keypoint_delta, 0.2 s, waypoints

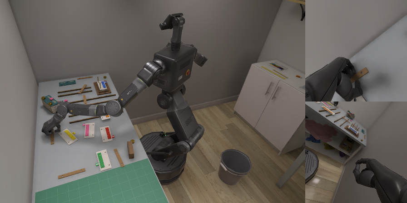R 147 844 1768, 0 100 0, -98 0 -22, 0, tips 33 78 94, 29 110 121, 6 40 64, -10 38 58, -22 38 54. L -590 987 901, -1 100 0, 93 2 38, 13, tips 17 -27 106, 17 -67 108, 6 -43 74, -10 -40 66, -21 -40 60. Base. Camera 1811, 4 61 80, 100 -6 0

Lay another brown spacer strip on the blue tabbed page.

Rt500501500i500500500m500499501r500500500l500500500 L500512499496500499504500502t500500500i500500500m500500500r500500500l500500500 B500500500
